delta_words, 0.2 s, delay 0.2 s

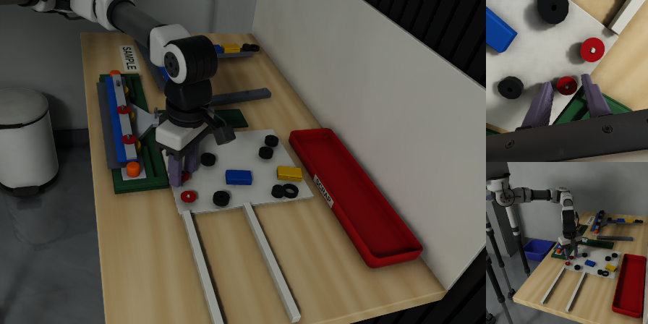R -36 515 572, 0 100 -1, -45 -1 -89, 39. Base. Camera 536, 9 64 77, 99 -15 0

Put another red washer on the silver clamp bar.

R tipaway 0 close 17 B500500500
